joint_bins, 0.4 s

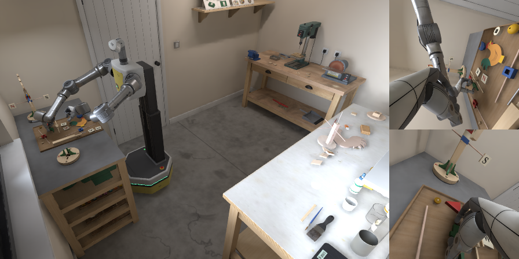R joints 68 25 -84 50 66 -99 152, 731 -280 873, 0 0 -100, -35 -94 0, 23, tips 15 23 122, 17 79 124, 6 47 80, -11 43 71. L joints 73 50 -97 117 -14 -27 48, 592 -32 1058, 68 -23 -69, 9 97 -23, 10, tips 17 -32 122, 18 -70 124, 7 -47 80, -11 -43 71. Torso joints 822. Base. Camera 750 1804 2081, -50 -63 -59, -78 62 0

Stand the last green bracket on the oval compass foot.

128 127 128 126 128 129 127 58 128 128 128 128 128 128 128 128 128 128 128 128 128 128 128 128 128 128 128 24 128 128 128 128 128 128 128 128 128 128 128 128 128 128 128 128
